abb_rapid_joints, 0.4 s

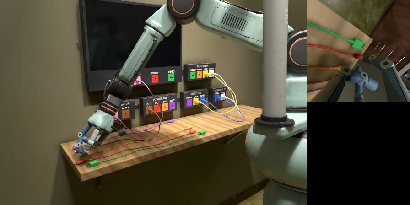R joints -46 57 86 -111 -24 69, 369 554 838, -4 57 -82, -5 82 57, 29, tips 0 28 102, 17 9 146, -17 9 146. Torso joints 312. Base. Camera -368 763 1171, 81 -54 -22, -56 -83 -1
MoveAbsJ [-45.9,57.0,86.2,-111.1,-23.6,69.3], vmax, fine, tool0;
g_MoveTo 28.7;
Set_thumb [0.0,28.4,101.8];
Set_index [17.0,9.2,146.5];
Set_middle [-16.8,9.3,146.2];
Set_torso [311.8];
Set_base [0.0,0.0,0.0];

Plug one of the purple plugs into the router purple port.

MoveAbsJ [-45.9,47.7,98.3,-101.5,-20.8,62.9], vmax, fine, tool0;
g_MoveTo 28.4;
Set_thumb [0.0,28.6,102.0];
Set_index [17.4,8.8,145.8];
Set_middle [-17.2,9.0,146.1];
Set_base [0.2,0.0,0.0];
